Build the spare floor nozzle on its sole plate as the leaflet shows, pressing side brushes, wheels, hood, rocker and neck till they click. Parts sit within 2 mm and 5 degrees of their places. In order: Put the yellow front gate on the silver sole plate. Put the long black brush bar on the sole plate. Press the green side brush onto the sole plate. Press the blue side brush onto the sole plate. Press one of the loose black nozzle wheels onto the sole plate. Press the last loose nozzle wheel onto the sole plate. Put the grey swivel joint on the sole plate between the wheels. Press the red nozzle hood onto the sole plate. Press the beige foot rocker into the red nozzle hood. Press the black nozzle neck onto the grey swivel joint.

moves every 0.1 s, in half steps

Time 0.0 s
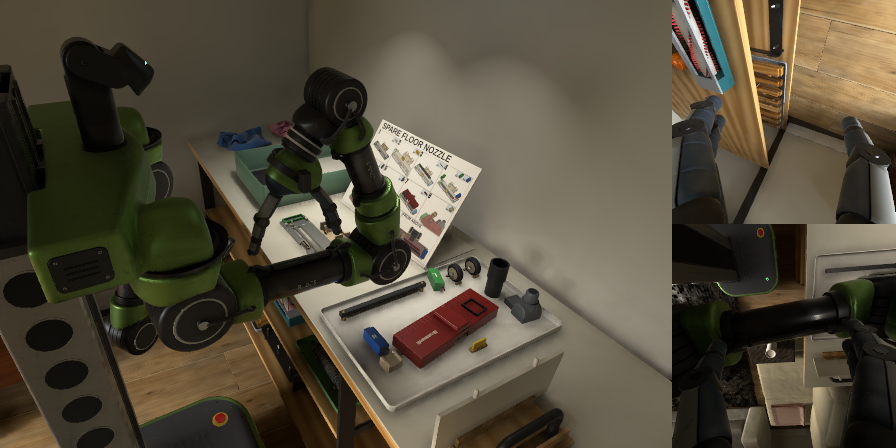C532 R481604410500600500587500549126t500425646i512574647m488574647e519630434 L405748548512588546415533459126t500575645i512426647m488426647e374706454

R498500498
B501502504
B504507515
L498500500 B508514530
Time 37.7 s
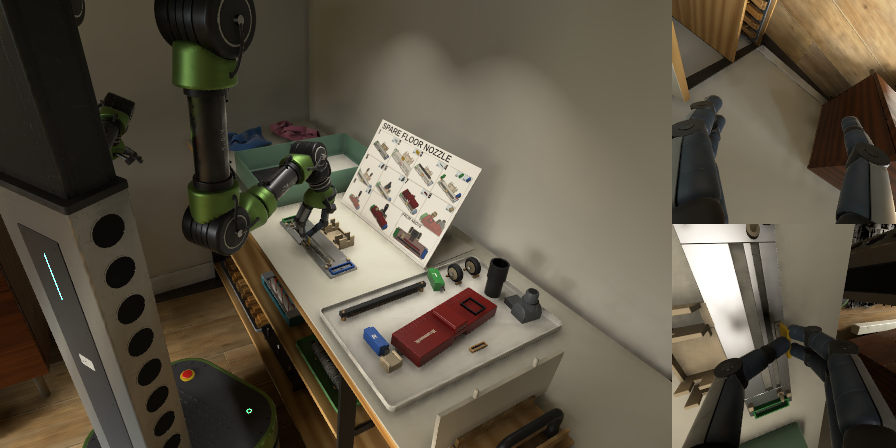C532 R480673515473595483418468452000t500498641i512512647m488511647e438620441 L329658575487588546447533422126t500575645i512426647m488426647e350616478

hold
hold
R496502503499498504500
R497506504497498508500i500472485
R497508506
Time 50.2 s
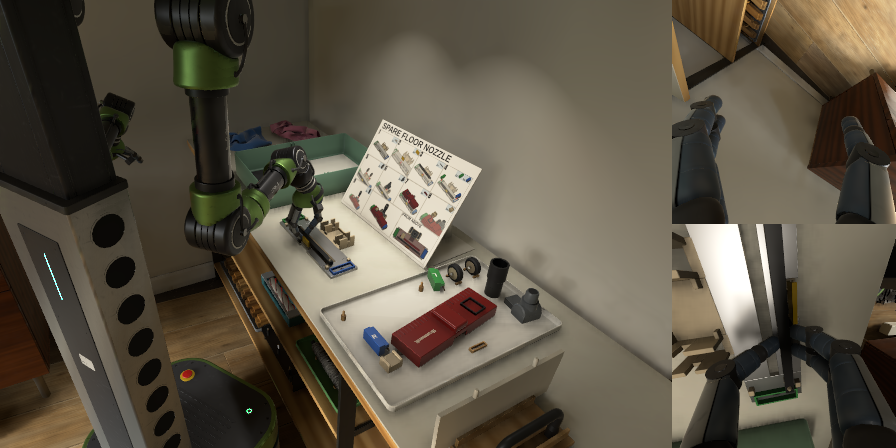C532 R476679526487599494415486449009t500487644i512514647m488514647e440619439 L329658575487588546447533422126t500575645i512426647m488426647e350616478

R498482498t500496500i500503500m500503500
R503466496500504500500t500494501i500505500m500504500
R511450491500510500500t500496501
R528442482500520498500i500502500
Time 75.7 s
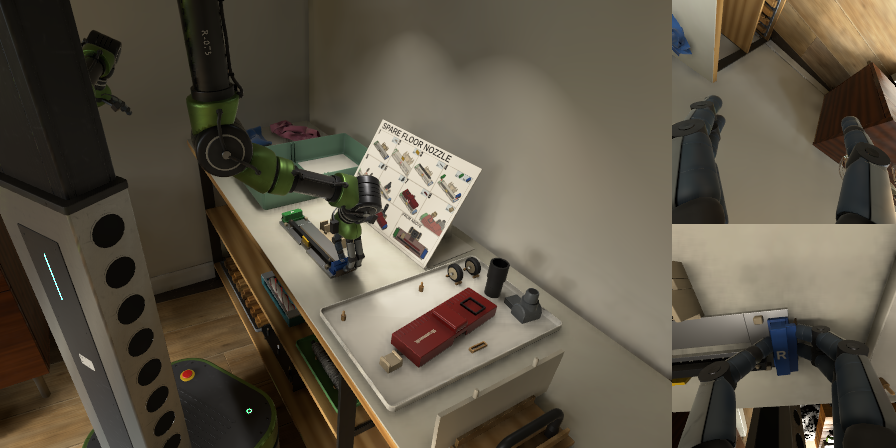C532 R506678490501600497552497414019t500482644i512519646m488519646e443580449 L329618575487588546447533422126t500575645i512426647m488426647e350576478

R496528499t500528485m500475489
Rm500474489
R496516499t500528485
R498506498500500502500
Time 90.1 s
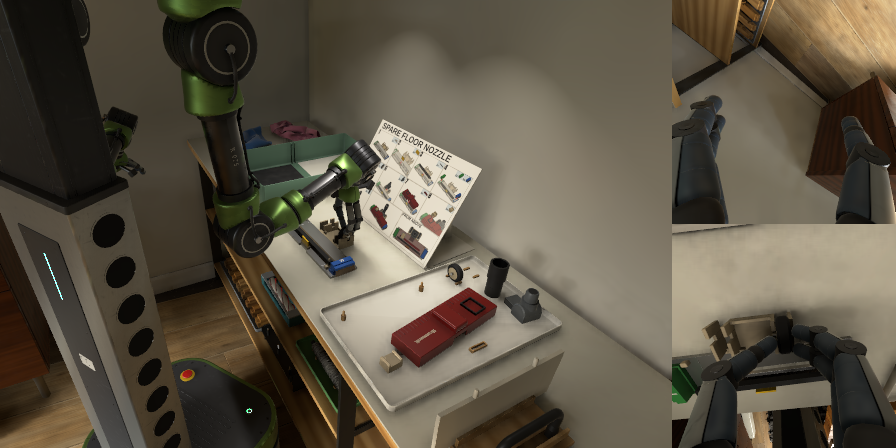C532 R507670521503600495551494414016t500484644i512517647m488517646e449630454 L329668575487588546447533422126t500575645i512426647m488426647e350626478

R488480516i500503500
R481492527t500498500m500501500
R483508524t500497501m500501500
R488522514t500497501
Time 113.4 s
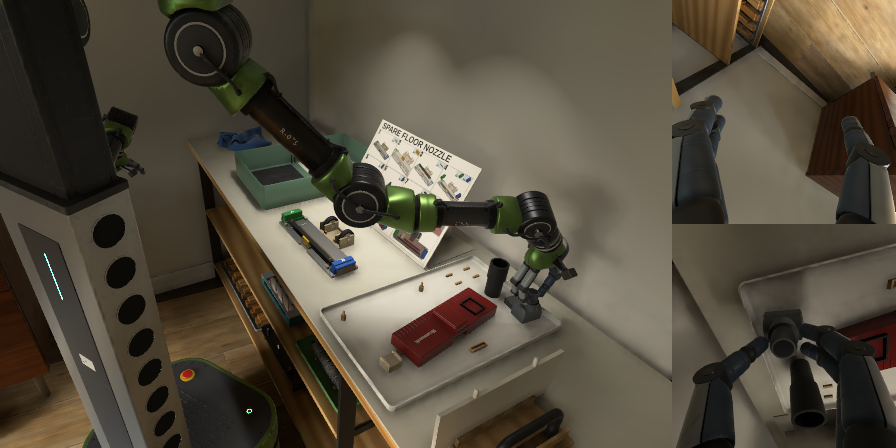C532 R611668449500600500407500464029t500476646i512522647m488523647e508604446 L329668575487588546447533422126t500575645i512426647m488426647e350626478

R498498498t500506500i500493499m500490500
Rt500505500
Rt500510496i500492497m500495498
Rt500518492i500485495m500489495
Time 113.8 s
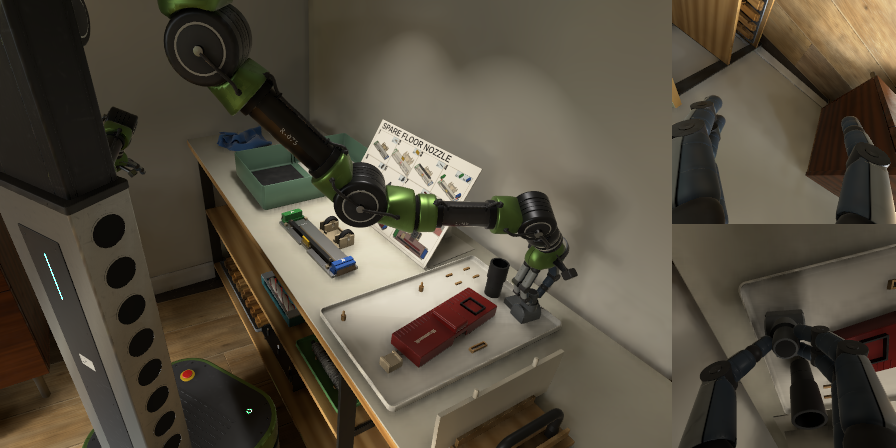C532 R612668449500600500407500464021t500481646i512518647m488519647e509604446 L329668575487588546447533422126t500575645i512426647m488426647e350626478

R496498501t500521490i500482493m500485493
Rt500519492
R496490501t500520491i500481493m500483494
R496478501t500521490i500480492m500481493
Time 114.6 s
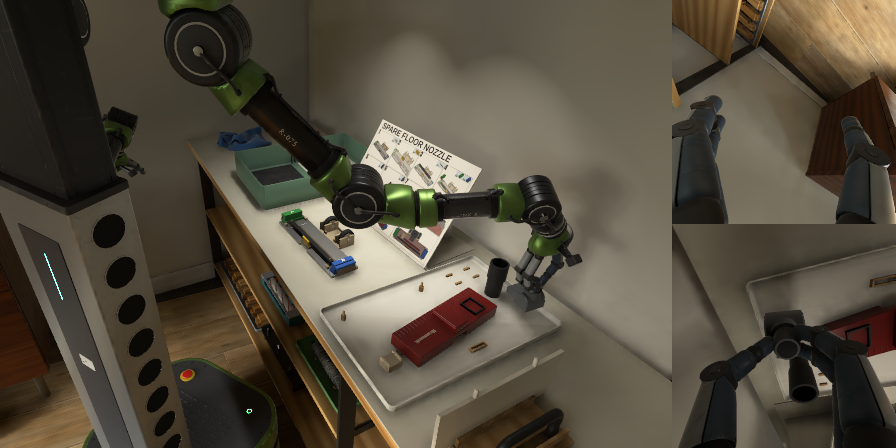C532 R611657449500600500407500464019t500483644i512518647m488519646e508604446 L329668575487588546447533422126t500575645i512426647m488426647e350626478

R477376509500492500500
R458376518500484500500
R431388529500474500500
R408404540500464500500
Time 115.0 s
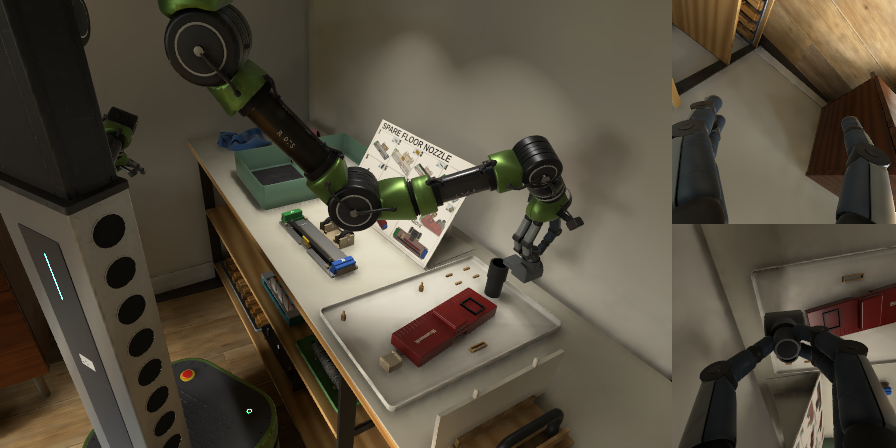C532 R604638452501600500411501455019t500483644i512518647m488519646e506606447 L329668575487588546447533422126t500575645i512426647m488426647e350626478

R382430556500454502500
R364452568500446502500
R353474578500440502500
R347488582500436502500
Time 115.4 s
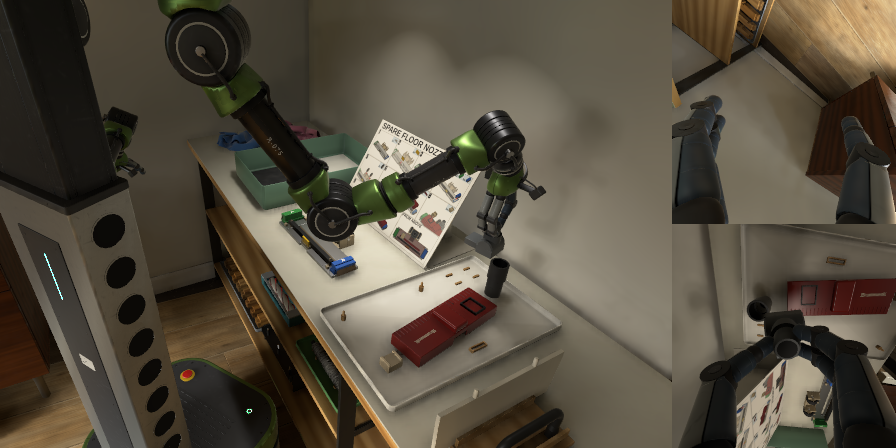C532 R583630463501600500428501431019t500483644i512518647m488519646e495614449 L329668575487588546447533422126t500575645i512426647m488426647e350626478

R346496589500434502500
R347500593500434502500t500521491i500480492
R349500596500434502500
R351500598500434502500
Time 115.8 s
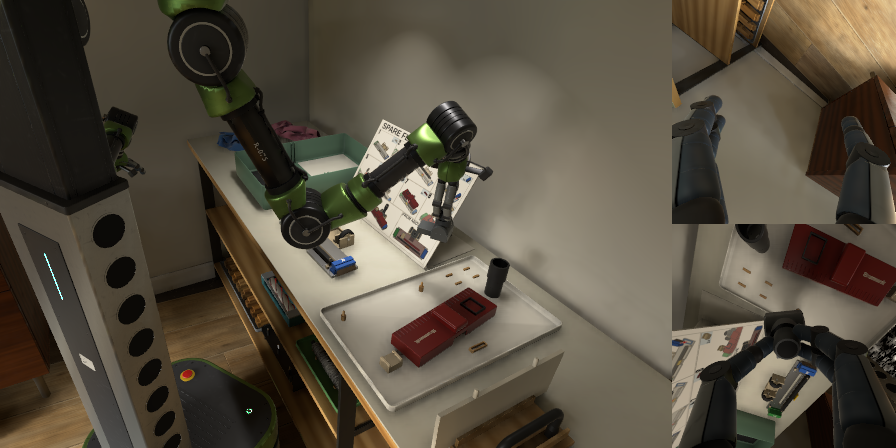C532 R559630478501600500458500409019t500482644i512518647m488519646e481622453 L329668575487588546447533422126t500575645i512426647m488426647e350626478

R352500602502434502500
R354500606502436500500
R357500609504436497500
R359500611503436496500
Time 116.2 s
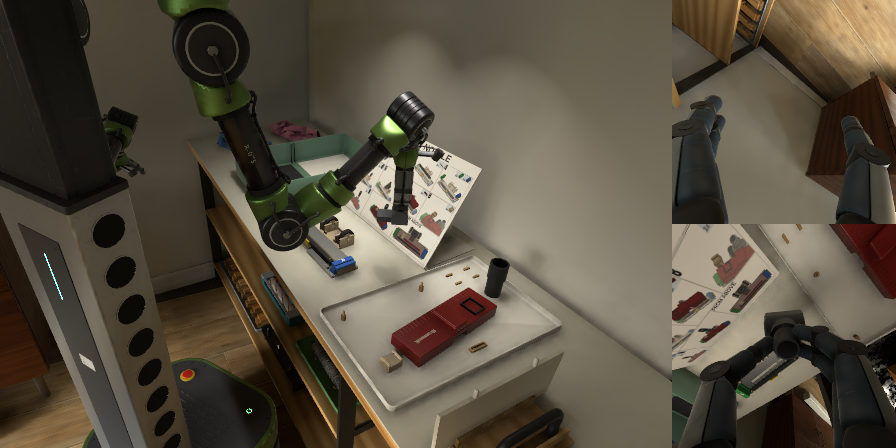C532 R536630496503600501493501400019t500482644i512518647m488519646e469626457 L329668575487588546447533422126t500575645i512426647m488426647e350626478

R363500613503434496500
R368502614504436497500
R377510611502440500500
R389520605501444504500
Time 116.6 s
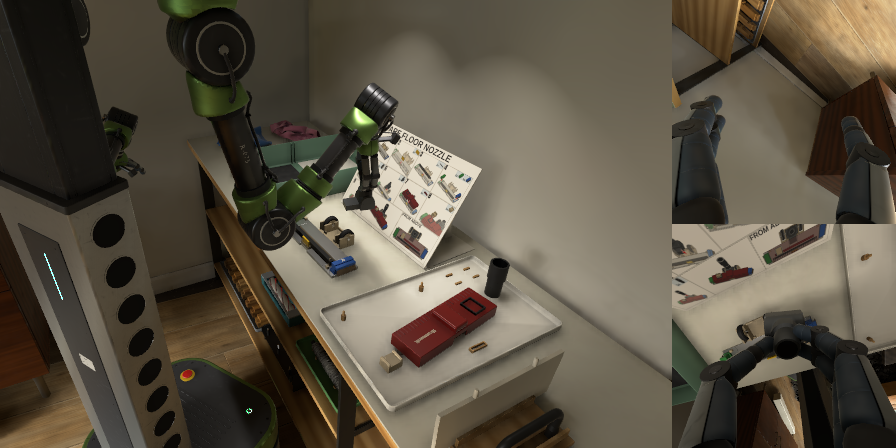C532 R515631514505600502527501404019t500482644i512518647m488519646e460628459 L329668575487588546447533422126t500575645i512426647m488426647e350626478

R405534593499452506500
R420546579497460506500
R438558563497468504500
R454566546497476504500
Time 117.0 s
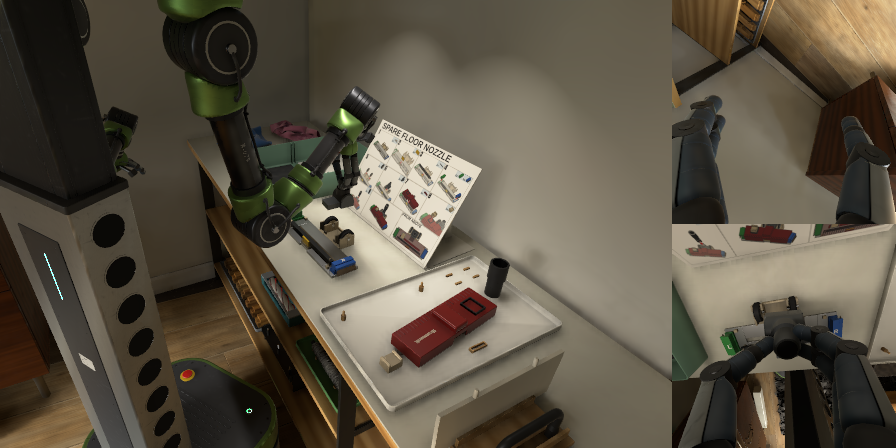C532 R503638527501600501548500412019t500482644i512518647m488519646e457628461 L329668575487588546447533422126t500575645i512426647m488426647e350626478

R470572530
R482572516500492502500
R491568505
R494562501
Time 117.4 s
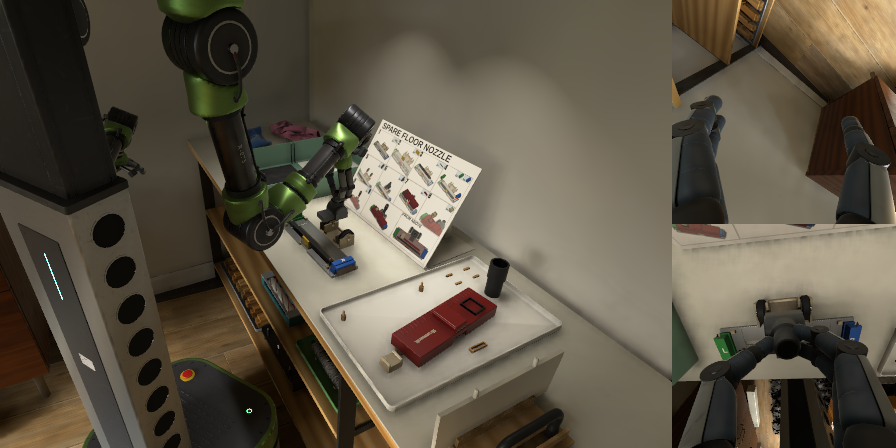C532 R500650529500600500552500415019t500482644i512518647m488519646e453629459 L329668575487588546447533422126t500575645i512426647m488426647e350626477

R498550500
R498538500
R498522498
R498510498
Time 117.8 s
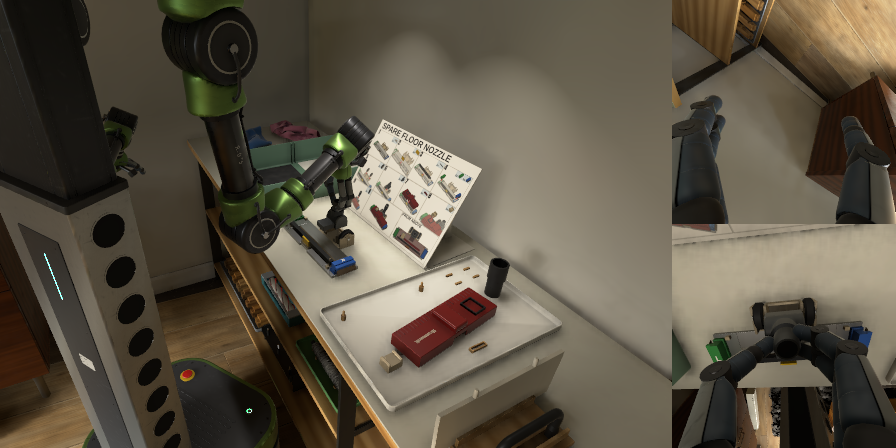C532 R500657530500600500553500415019t500482644i512518647m488519646e451629457 L329668575487588546447533422126t500575645i512426647m488426647e350626478

hold
hold
hold
R496506503496500497500
R495512507493498495500
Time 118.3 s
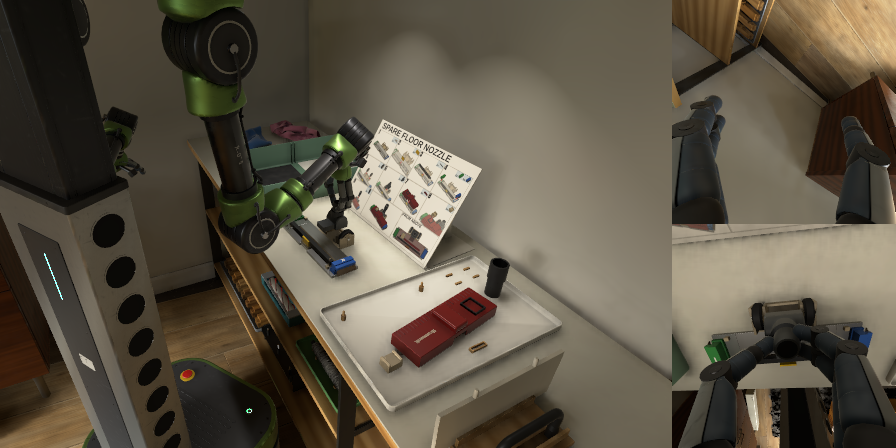C532 R500657529500600500553500415019t500482644i512518647m488519646e451629457 L329668575487588546447533422126t500575645i512426647m488426647e350626478

R495518507493498495500
R497520504
R498524500498500498500
R498526498t500520492m500480492
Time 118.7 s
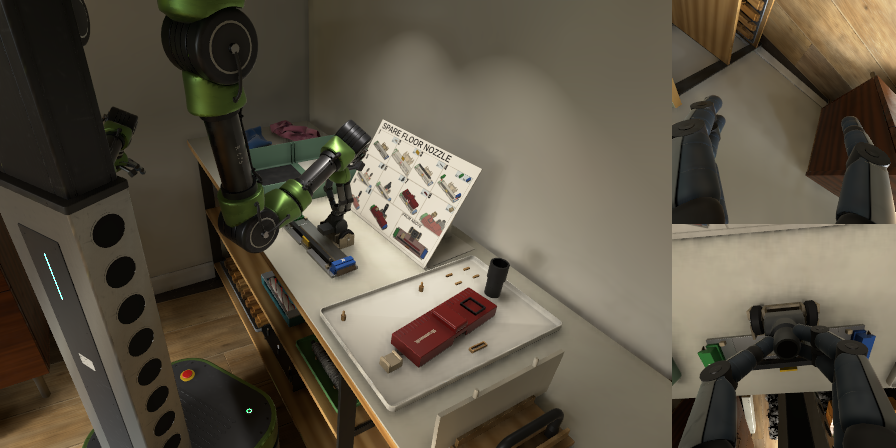C532 R500661530503600497553496415019t500482644i512518647m488519646e451629457 L329668575487588546447533422126t500575645i512426647m488426647e350626478

R496528499
R496528499
R496528501
R498528498
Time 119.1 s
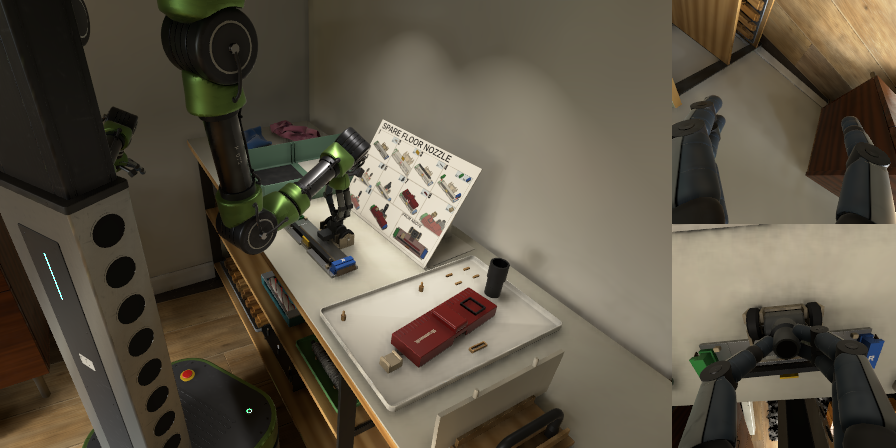C532 R500666530503600496553496415019t500482645i512518647m488518646e450629456 L329668575487588546447533422126t500575645i512426647m488426647e350626478

R498520498t500520491m500482492
R498510498
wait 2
R498502498t500515494i500485494m500485494
R498500498t500505498i500495498m500495498
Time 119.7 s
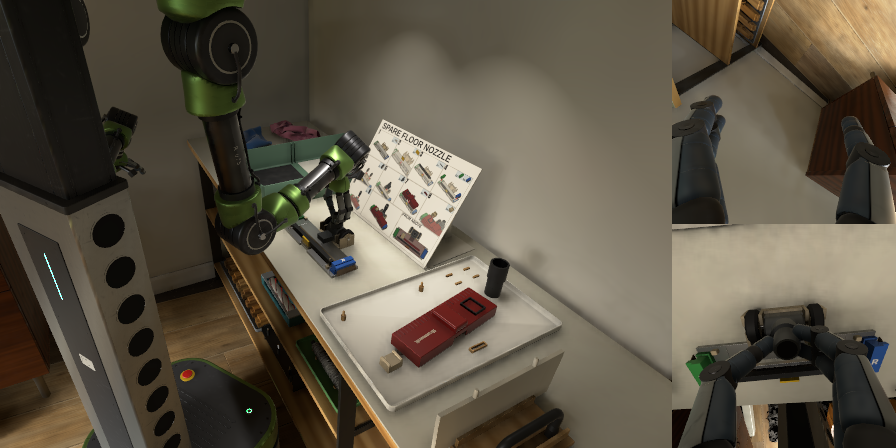C532 R500667530503600497553496415020t500482644i512518646m488519646e450630456 L329668575487588546447533422126t500575645i512426647m488426647e350626478

R498498498t500499500i500501500m500501500
R496496501t500498500i500502500m500502500
R496490501t500497500i500503500m500503500
R498480498t500496500i500504500m500504500
R503464492500504500500t500495500i500506500m500505500
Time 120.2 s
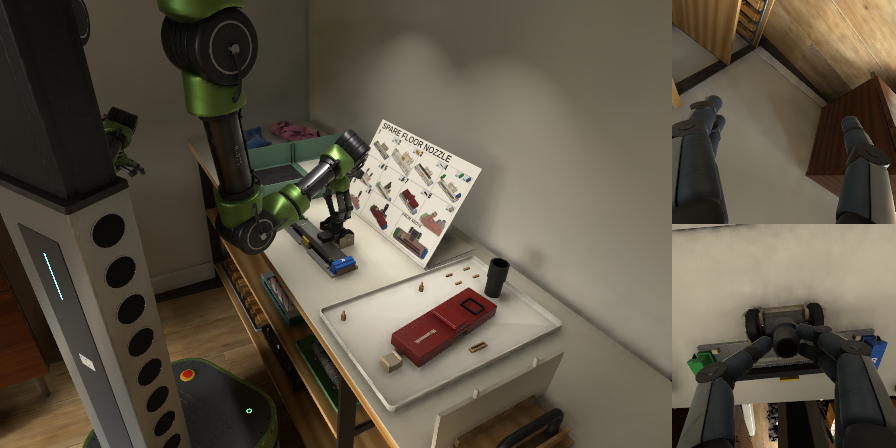C532 R500666530503600496553496415027t500478645i512521647m488522646e450630456 L329668575487588546447533422126t500575645i512426647m488426647e350626478

R508448483500508500500t500496501i500504500m500503501
R520438465500516500500
R531436446500524500500
R548448421500534500500t500499500
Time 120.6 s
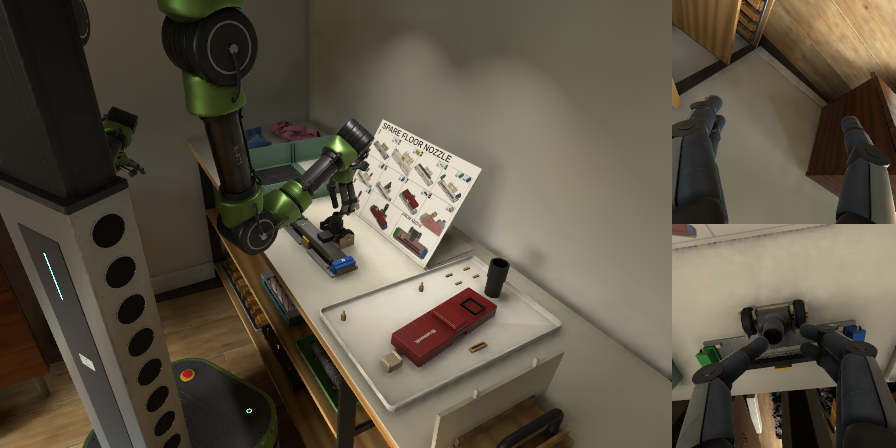C532 R503657526502600497547496412034t500474645i512525647m488525647e450629456 L329668575487588546447533422126t500575645i512426647m488426647e350626478

R562464401500544500500
R575480381500552500500
R584490368500558500500
R589496359500562500500
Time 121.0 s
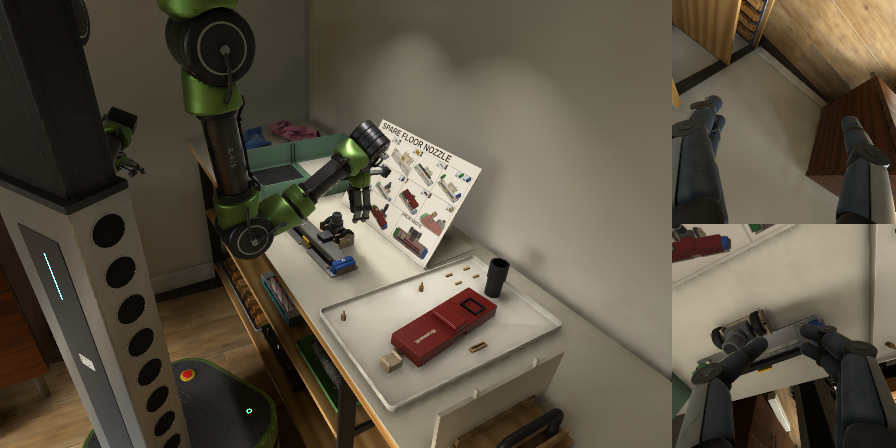C532 R515653508501600497521497402035t500473645i512525647m488525647e449630453 L329668575487588546447533422126t500575645i512426647m488426647e350626478

R590500357500564498500
R592500355500566498500
R592500355500566498500
R592498355498566498500
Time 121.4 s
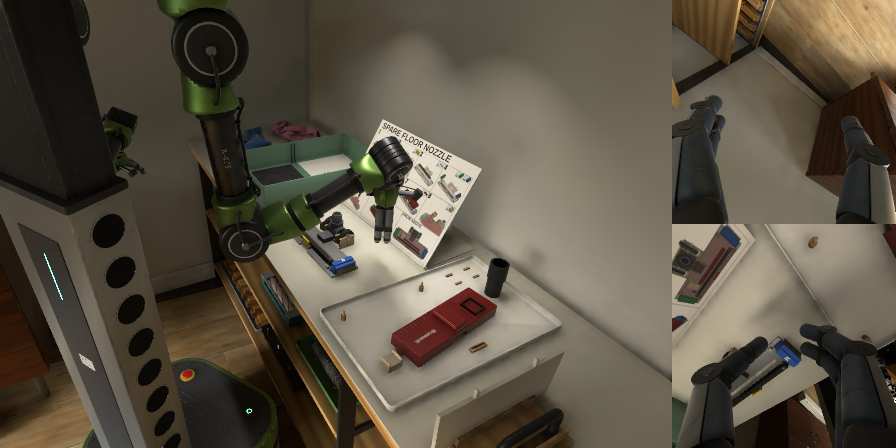C532 R530653485499600498484498401035t500473645i512525647m488525647e449630451 L329668575487588546447533422126t500575645i512426647m488426647e350626478

R592500355498564498500
R592498355498564498500
R590500357500562498500
R583502366500560498500
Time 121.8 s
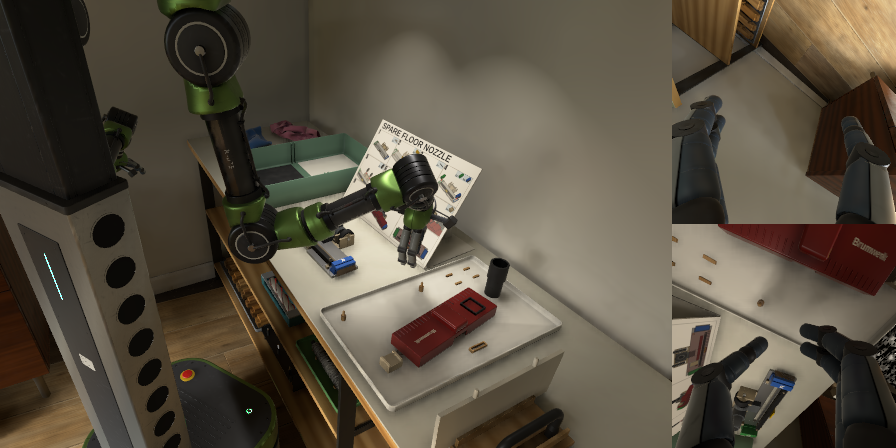C532 R545653461498600498450498413035t500473645i512525647m488525647e457629449 L329668575487588546447533422126t500575645i512426647m488426647e350626478

R577506377500554498500
R565512395498546498500
R555520412498538498500
R542526432498530498500
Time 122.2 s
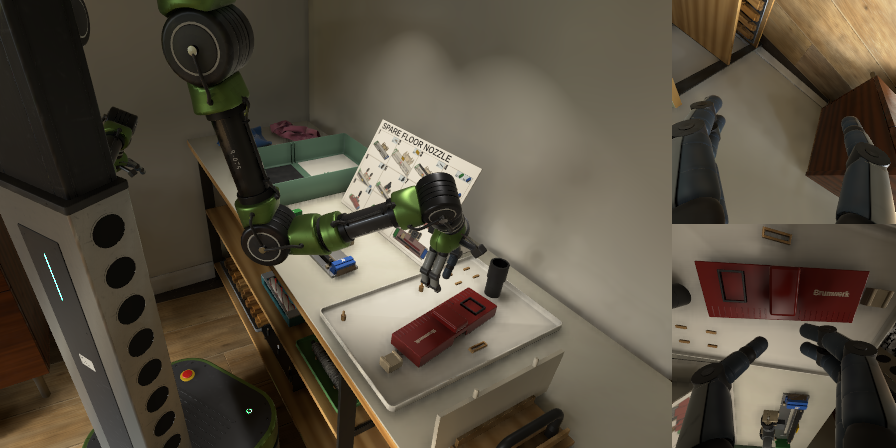C532 R557655443498600499428498430035t500473645i512525647m488525647e465627445 L329668575487588546447533422126t500575645i512426647m488426647e350626478

R530532450500522498500
R518532469500514498500
R510532483500508498500
R503528494
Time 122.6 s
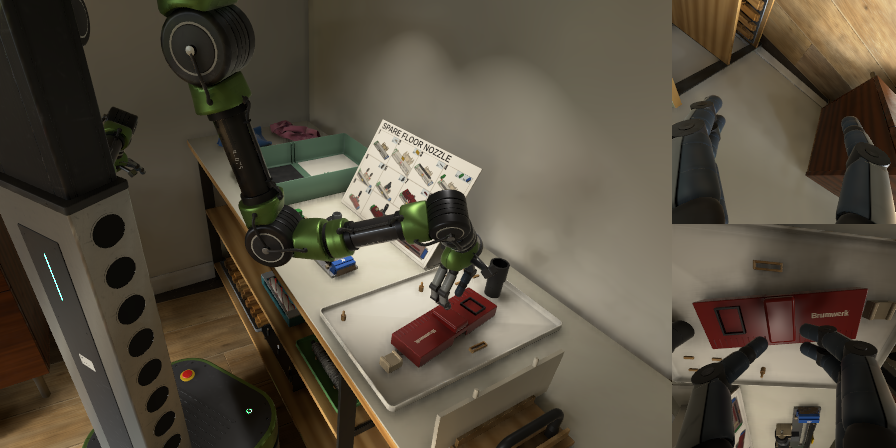C532 R561660436499600499421499438035t500473645i512525647m488525647e467627444 L329668575487588546447533422126t500575645i512426647m488426647e350626478

R497522496
R498514498
hold
hold
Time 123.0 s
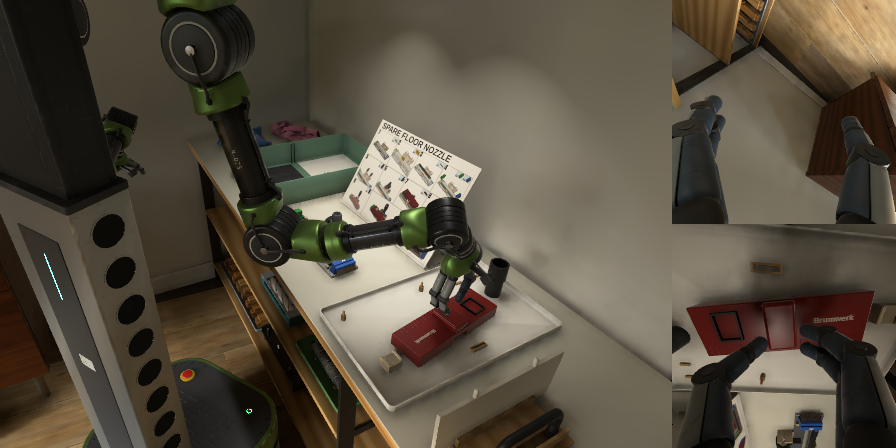C532 R561663436499600499421499439035t500473645i512525647m488525647e466627444 L329668575487588546447533422126t500575645i512426647m488426647e350626478

hold
hold
R498520502t500492500i500508500m500508500
R501544506500502500500t500487500i500513500m500513500
R501556506
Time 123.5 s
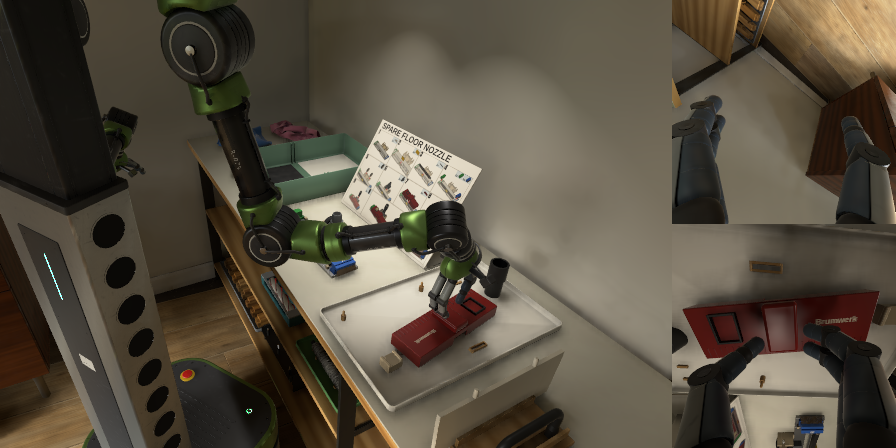C532 R561666436499600499421499439047t500467645i512531647m488531647e465627444 L329668575487588546447533422126t500575645i512426647m488426647e350626478

R501550504
R498532500
hold
hold
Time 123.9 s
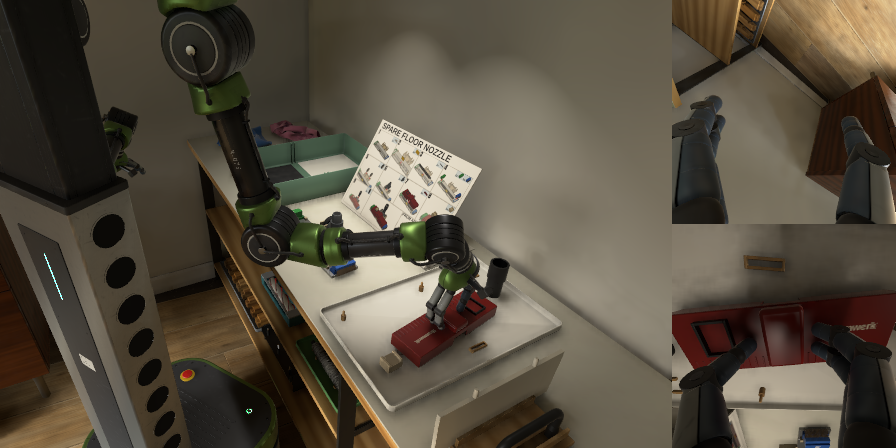C532 R562673437499600499421498439060t500461645i512538647m488538647e464627445 L329668575487588546447533422126t500575645i512426647m488426647e350626478

hold
hold
Rt500508500i500492500m500491500
Rt500512500i500488500m500488500
R498500498t500508500i500493500m500493500
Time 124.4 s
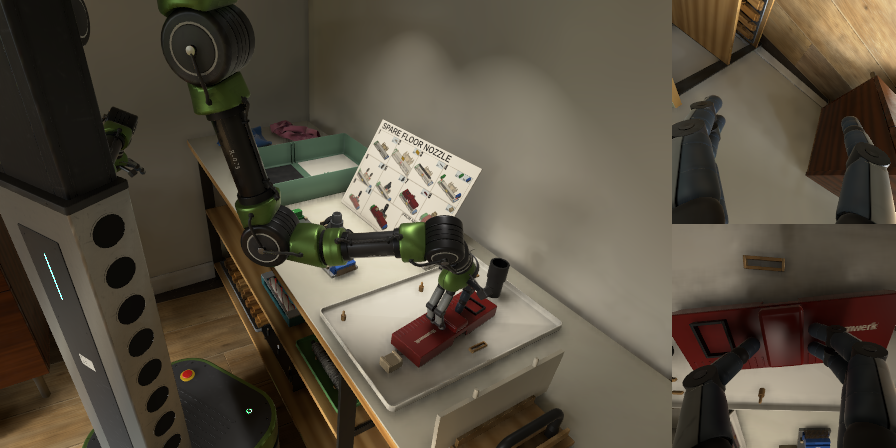C532 R562673437499600499421498439048t500467645i512532647m488532647e464627445 L329668575487588546447533422126t500575645i512426647m488426647e350626478

Rt500509498i500493498m500493498
Rt500520494i500485496m500485496
Rt500529489i500478493m500477493
R496494501t500527490
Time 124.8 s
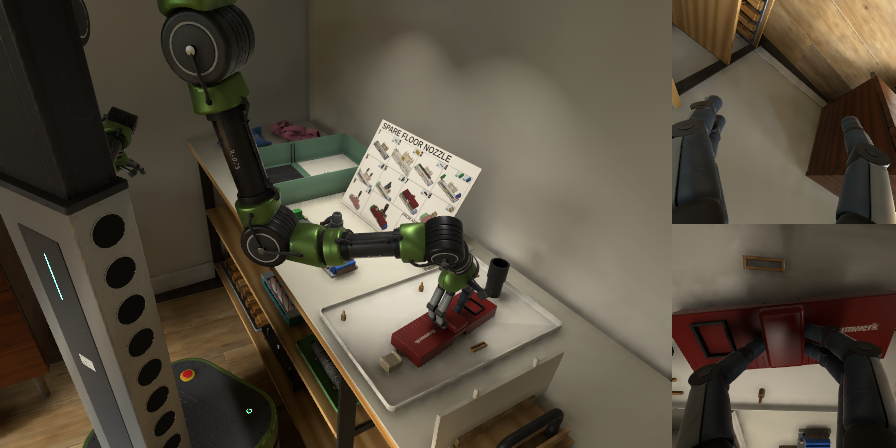C532 R562673437499600499421499439038t500472644i512528646m488528646e464627445 L329668575487588546447533422126t500575645i512426647m488426647e350626478

R496486501
R495470505500498500500t500524492i500480495m500479494
R489450509500494500500t500523492m500480494
R477426523500488500500t500522492i500481495
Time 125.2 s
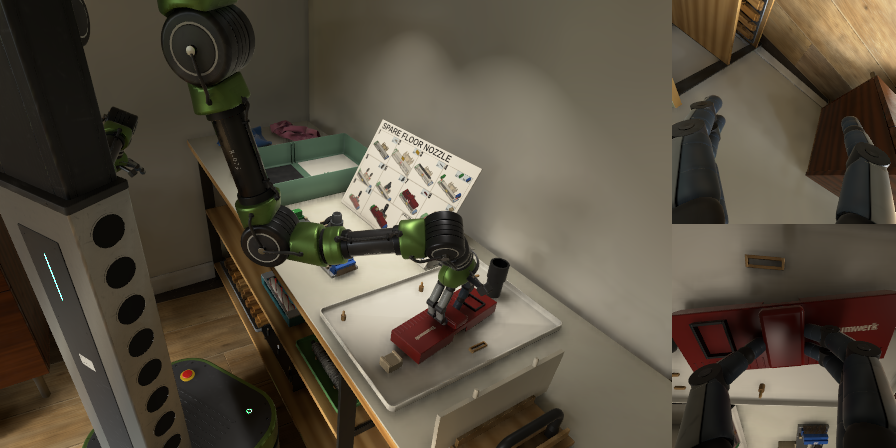C532 R561670437499600499421498438038t500473644i512528646m488528646e464627445 L329668575487588546447533422126t500575645i512426647m488426647e350626478

R461408539500480500500t500522493m500481495
R443402560500470500500t500521493i500482495
R424410579500460500500m500482495
R408428599500450500500
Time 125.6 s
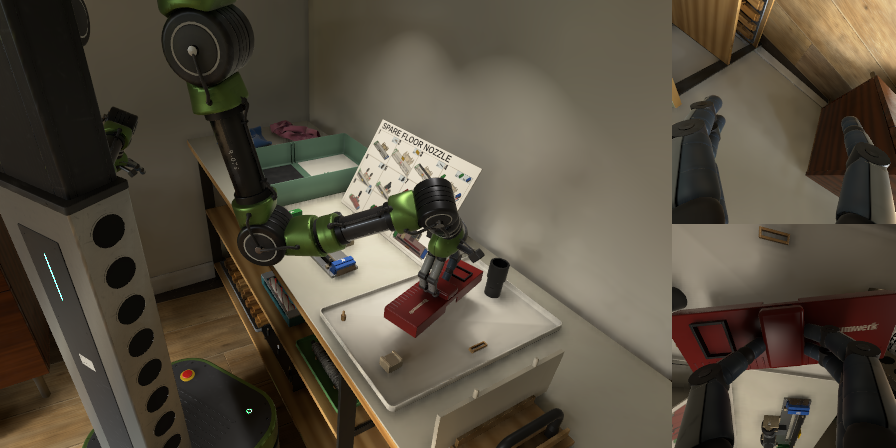C532 R554655446499600499431499428038t500472644i512528646m488528646e461628446 L329668575487588546447533422126t500575645i512426647m488426647e350626478

R394450613500442502500t500520493i500483495
R387470622500438502500t500520494
R383484624500436502500
R381494626500436502500
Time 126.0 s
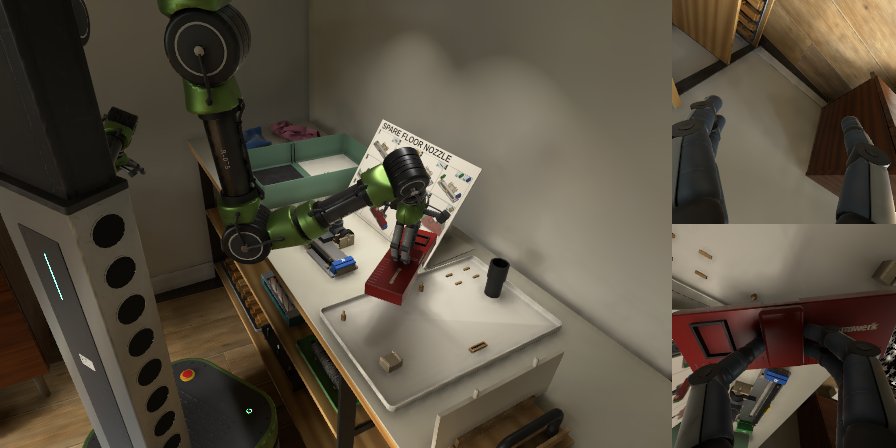C532 R537649465500600498459498409038t500472644i512528646m488528646e451630449 L329668575487588546447533422126t500575645i512426647m488426647e350626478

R379498627502434502500
R379500627502434502500
R379498627502434502500
R381498626502436502500
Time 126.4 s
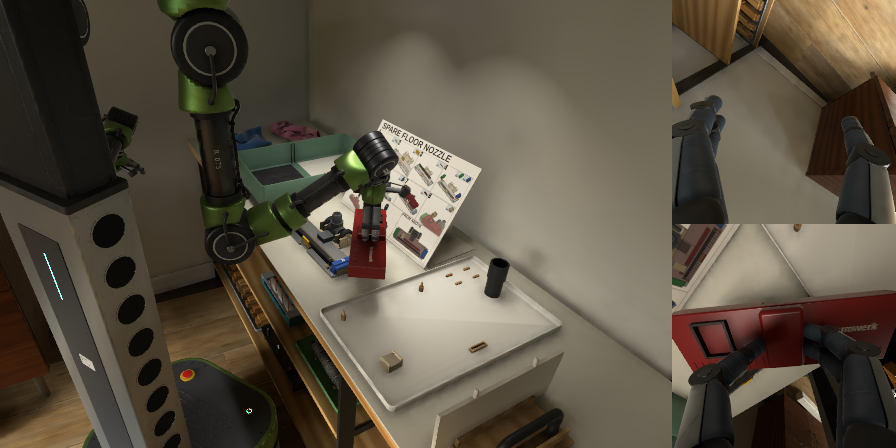C532 R518648486501600497494497400038t500472644i512528646m488528646e441630449 L329668575487588546447533422126t500575645i512426647m488426647e350626478

R381498626502436502500
R387500622502438502500
R394500613502442502500
R406504599502450502500
